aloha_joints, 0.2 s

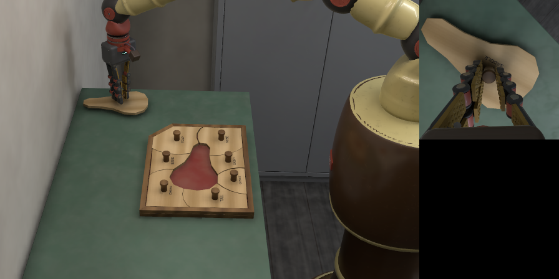R joints 16 69 12 38 0 61 24, 826 -222 45, 0 1 -100, -64 -77 0, 18. Torso joints 307. Base. Camera 421 1281 1017, 7 -80 -59, -99 -11 4
[0.275, 1.203, 0.209, 0.662, 0.008, 1.062, 0.418, 0.14, 0.307, 0.000, 0.000, 0.000]

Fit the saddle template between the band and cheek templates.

[0.266, 1.086, 0.243, 0.750, 0.008, 1.057, 0.479, 0.01, 0.307, 0.000, 0.000, 0.000]
